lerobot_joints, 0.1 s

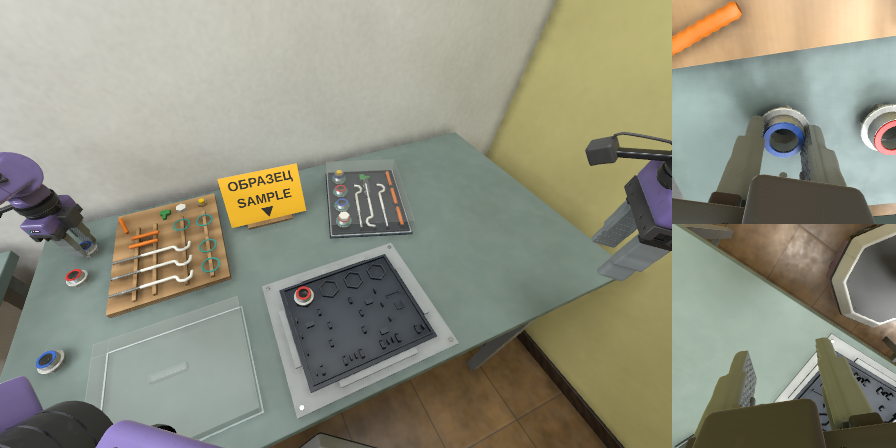R joints 151 60 49 108 80 118 -80, 441 -299 1110, 0 0 -100, -98 20 0, 50. L joints 129 81 33 58 -47 -92 -74, 413 704 879, 0 0 -100, -96 -27 0, 31. Torso joints 719. Base. Camera 127 17 1434, 65 15 -74, 22 -98 0
{"right_j1.pos": 151.0, "right_j2.pos": 60.1, "right_j3.pos": 48.8, "right_j4.pos": 107.9, "right_j5.pos": 79.6, "right_j6.pos": 118.5, "right_j7.pos": -79.8, "right_grip.pos": 53, "left_j1.pos": 128.7, "left_j2.pos": 80.8, "left_j3.pos": 32.6, "left_j4.pos": 58.3, "left_j5.pos": -47.2, "left_j6.pos": -92.1, "left_j7.pos": -73.9, "left_grip.pos": 33, "t1.pos": 719.4, "forward.pos": 0.0, "left.pos": 0.0, "turn_left.pos": 0.0}

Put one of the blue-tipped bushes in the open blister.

{"right_j1.pos": 151.1, "right_j2.pos": 60.2, "right_j3.pos": 48.8, "right_j4.pos": 107.9, "right_j5.pos": 79.6, "right_j6.pos": 118.5, "right_j7.pos": -79.8, "right_grip.pos": 53, "left_j1.pos": 136.8, "left_j2.pos": 83.7, "left_j3.pos": 33.9, "left_j4.pos": 62.8, "left_j5.pos": -50.2, "left_j6.pos": -100.7, "left_j7.pos": -66.8, "left_grip.pos": 24, "t1.pos": 719.5, "forward.pos": 0.1, "left.pos": 0.0, "turn_left.pos": 0.0}
